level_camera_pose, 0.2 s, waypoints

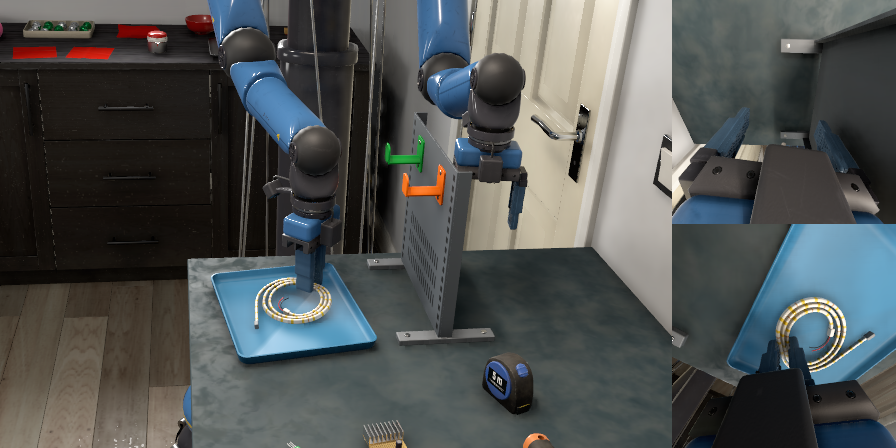R -7 715 1268, 0 100 0, -51 0 -86, 16. L 254 592 1271, 0 100 0, -100 0 1, 94. Camera 749, 2 43 90, 100 -5 0
R498679567500600500449500414016 L563648568500600500400500501094

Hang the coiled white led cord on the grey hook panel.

R499670567500600500447500415012 L565648568
